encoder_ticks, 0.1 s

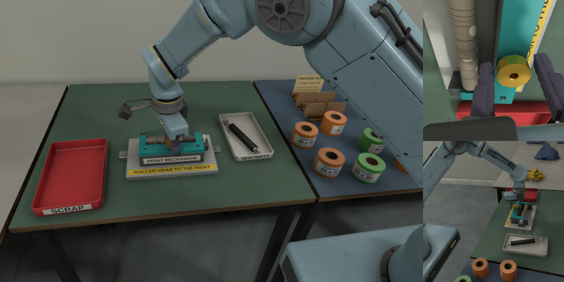R joints -59 49 -23 87 9 57 86, 468 413 74, -1 0 -100, -96 -27 1, 38. Torso joints 504. Camera -63 432 510, 75 -18 -64, -18 -98 7
1372,2606,1783,3043,2146,2695,3031,38,504

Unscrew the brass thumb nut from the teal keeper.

1322,2619,1689,3063,2235,2713,3281,38,504
